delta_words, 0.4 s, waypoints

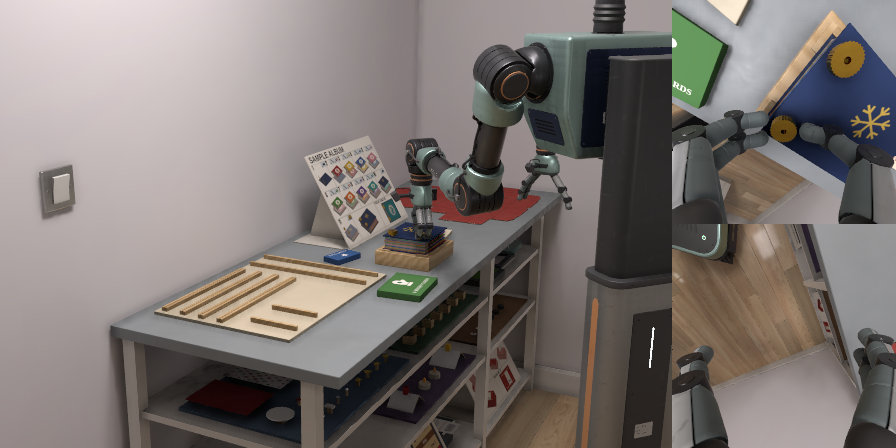R 622 622 2521, 4 100 2, -63 1 78, 126, tips 0 -86 139, 12 85 140, -12 85 140. L 226 653 2259, 0 100 0, -13 0 99, 30, tips 0 24 130, 12 -23 131, -12 -23 131. Base. Camera 741, 0 26 96, 100 0 0

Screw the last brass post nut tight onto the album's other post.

R right 0t500500500i500500500m500500500 L right 1 cw 5 close 12t500497500i500509500m500508500 B500500500
